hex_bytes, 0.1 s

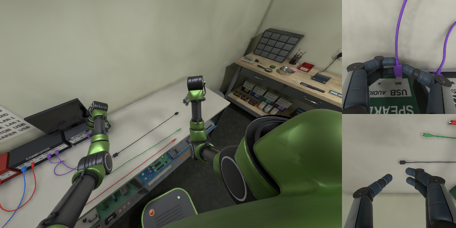R 123 555 579, -22 96 20, -68 0 -73, 29, tips 0 -23 145, 12 22 146, -12 23 147. L -497 723 421, -5 100 -2, -82 -5 -58, 9, tips 0 13 128, 12 -14 131, -12 -14 131. Base. Head -24 50. Camera 1601, 0 77 64, 100 0 0

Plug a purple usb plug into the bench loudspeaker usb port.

800800800800800800C538008008008008008008008008007EB8047F881D7D485AFFF800800800800800800800800800800800800800800
